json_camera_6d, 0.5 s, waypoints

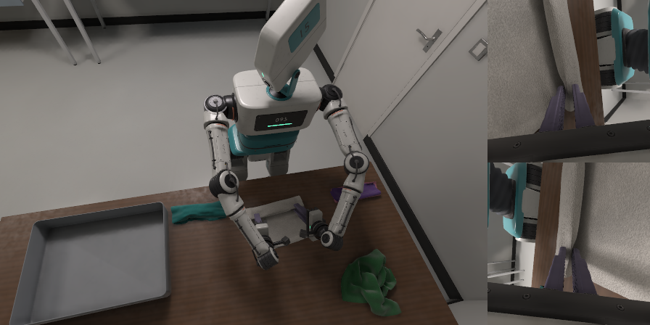R 60 251 1083, -9 -33 94, 8 94 34, 12. L 249 213 1120, -29 -30 91, -8 -94 -33, 15. Base. Camera 1888, 6 -51 -86
{"right": {"position": [0.060, 0.251, 1.083], "rotation": [0.993, -0.106, 0.060, 0.080, 0.938, 0.337], "gripper": 0.012}, "left": {"position": [0.249, 0.213, 1.120], "rotation": [-0.952, 0.174, -0.252, -0.083, -0.939, -0.333], "gripper": 0.015}, "base": [0.000, 0.000, 0.000]}

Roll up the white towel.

{"right": {"position": [0.062, 0.250, 1.075], "rotation": [0.992, -0.115, 0.056, 0.096, 0.956, 0.276], "gripper": 0.020}, "left": {"position": [0.250, 0.212, 1.112], "rotation": [-0.953, 0.169, -0.252, -0.099, -0.958, -0.271], "gripper": 0.018}, "base": [0.000, 0.000, 0.000]}
